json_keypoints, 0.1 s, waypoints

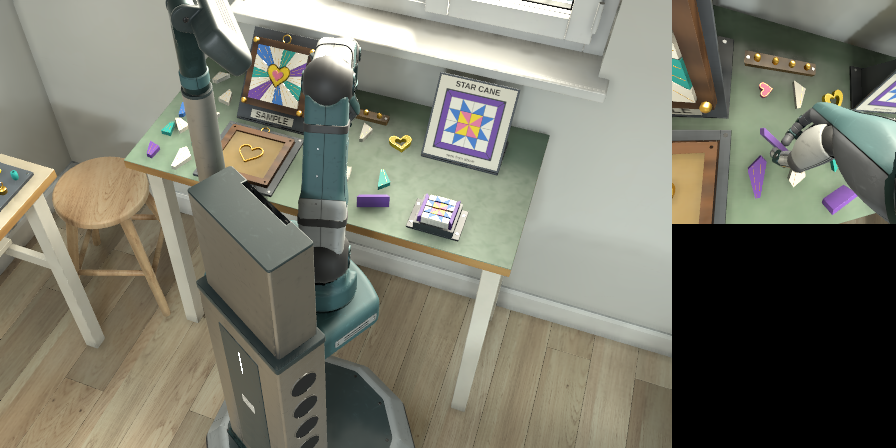R 366 349 859, -59 11 -80, 79 -14 -60, 0, tips 19 43 122, 18 60 109, 5 40 64. Base. Camera -520 -737 2108, 42 51 -75, 76 -64 0
{"arm": {"points": [436.4, 335.8, 955.2, 357.8, 350.7, 865.1, 373.6, 347.8, 853.1], "thumb": [19.5, 42.6, 122.0], "index": [18.0, 59.6, 108.7], "middle": [5.4, 40.2, 63.7]}, "base": [0.0, 0.0, 0.000]}

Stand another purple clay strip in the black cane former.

{"arm": {"points": [421.1, 225.3, 958.0, 360.2, 277.3, 868.1, 372.3, 267.0, 856.1], "thumb": [20.6, 46.7, 119.9], "index": [18.3, 57.8, 107.5], "middle": [5.6, 40.7, 64.2]}}
